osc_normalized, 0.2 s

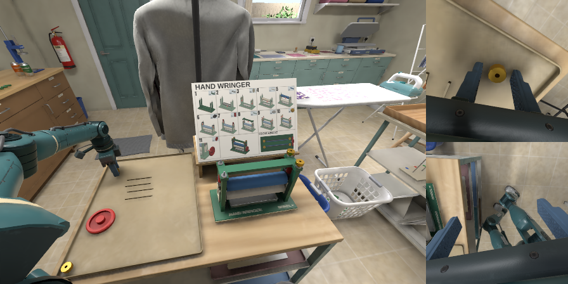R 337 -300 347, 0 0 -100, -69 -72 0, 110. L 445 619 23, 0 -1 -100, 68 73 0, 41. Base. Head 21 36. Camera 110 32 563, 75 29 -59, 36 -93 0

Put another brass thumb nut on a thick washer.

[0.000, 0.000, 0.000, 0.000, 0.000, 0.000, -1.00, 0.000, -0.001, 0.002, 0.000, 0.000, 0.000, 0.98, 0.000, 0.000, 0.000, 0.000, 0.000]
